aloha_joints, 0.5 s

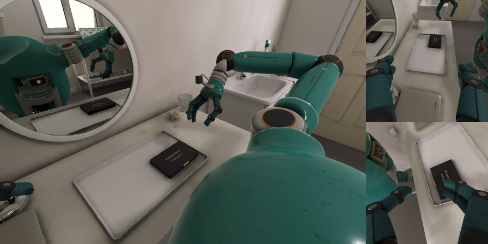R joints 113 130 -77 127 -30 73 -138, 329 -285 965, -1 67 -74, 91 -31 -29, 64, tips 0 -41 140, 12 40 141, -12 40 141. L joints 68 67 11 116 -59 89 -116, 429 169 1055, 7 -84 -54, -100 -3 -8, 126, tips 0 75 145, 12 -74 147, -12 -74 147. Torso joints 341. Base. Camera 84 161 1266, 49 -70 -52, -80 -59 4
[1.182, 1.176, 0.200, 2.020, -1.029, 1.547, -2.023, 1.00, 0.000, 0.075, 0.145, 0.012, -0.074, 0.147, -0.012, -0.074, 0.147, 1.970, 2.266, -1.352, 2.224, -0.523, 1.272, -2.416, 0.51, 0.000, -0.041, 0.140, 0.012, 0.040, 0.141, -0.012, 0.040, 0.141, 0.341, 0.000, 0.000, 0.000]

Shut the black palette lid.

done
